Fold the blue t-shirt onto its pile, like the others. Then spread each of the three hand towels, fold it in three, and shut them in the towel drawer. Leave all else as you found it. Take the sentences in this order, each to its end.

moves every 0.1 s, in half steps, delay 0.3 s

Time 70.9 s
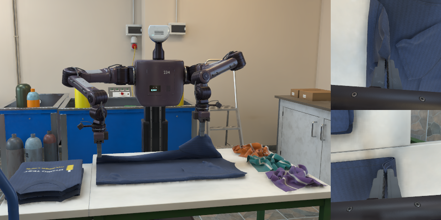C509 R418629664499600505483495598005e375534715 L545606676500600502517502402004e593512727

R502506492506500502500e526490471 L508524458502500500500e468512472
R503504490506500502500e528492472 L508528460e464516470
R502506492508500500500e528496474 L508532464502500500500e468522472
R502506496508500500500e525496475 L508534466e468528472
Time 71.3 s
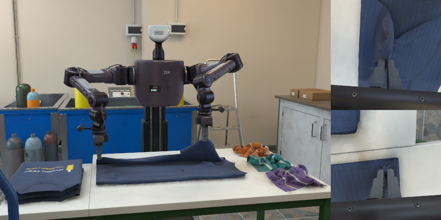C509 R418630661498600509483490598005e380533710 L547611666499600504517504402004e587515721

R502508498506500502500e525496477 L508538470502500500500e467528474
R502508496506500502500e527498478 L508540474e465532474
R502508498508500500500e527502476 L505542476502500502500e467532478
R502508498508500500500 L505544480
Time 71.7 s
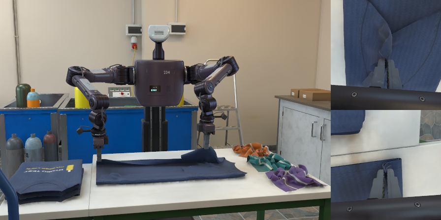C509 R419632659497599515483485597005e384532705 L548619658499600506517506402004e580520716

R502510500508500502500 L505546484500500500500
R502510502508500502500 L505546486500500500500
R502508502506500502500 L504534492
R502504502 L502520498500500500500
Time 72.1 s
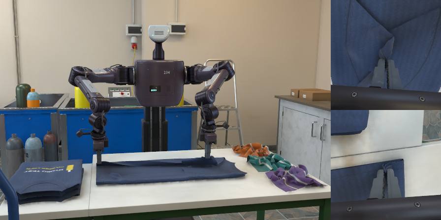C509 R419635658497598521483479596005e389532701 L549629653498600508517508402004e575527712

L502508502
hold
hold
hold
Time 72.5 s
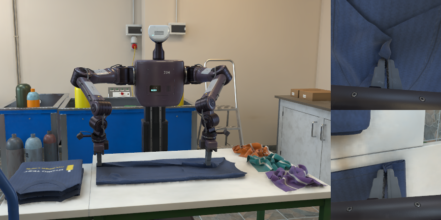C509 R419636658496597523484476596005e391533700 L549634651498600508517509402004e572531710

hold
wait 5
R502500498 L502504496
R502502492500500500513 L503510490500500500514
L502508494
